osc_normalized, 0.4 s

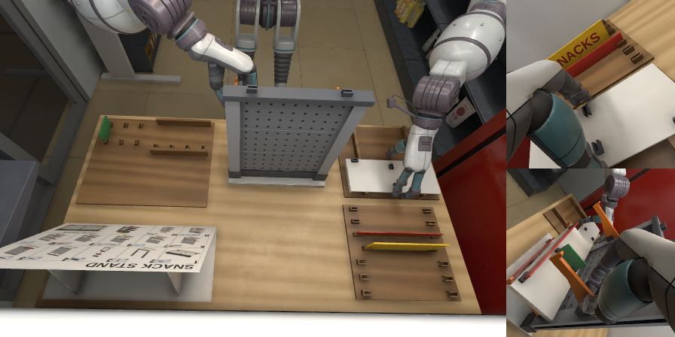R 656 -108 1136, 37 6 -93, -9 100 3, 0, tips 22 48 153, 29 69 154, 6 68 155. L 700 382 910, 1 1 -100, -100 1 -1, 118, tips 21 13 152, 30 -123 156, 6 -129 154. Base. Camera 1081 -80 1639, -46 3 -89, -1 100 4

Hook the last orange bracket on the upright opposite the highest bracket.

[0.001, 0.000, -0.065, 0.000, 0.000, 0.000, 1.00, 0.000, 0.000, 0.000, 0.000, 0.000, 0.000, 0.000, 0.000, 0.000, -0.001, -0.003, -0.046, 0.000, 0.000, 0.000, -0.99, 0.000, 0.000, 0.000, -0.001, -0.007, -0.001, 0.000, 0.000, 0.000, 0.000, 0.000, 0.000]
